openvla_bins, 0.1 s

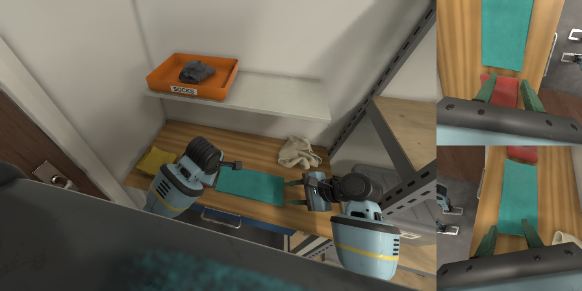R 241 163 600, -54 27 79, -2 -95 31, 48. L -10 110 634, 13 43 89, -35 86 -36, 48. Base. Head 15 47. Camera 1443, 0 -68 -73

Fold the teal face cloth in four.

128 126 127 132 130 118 111 125 126 126 131 131 130 111 128 128 128 128 128
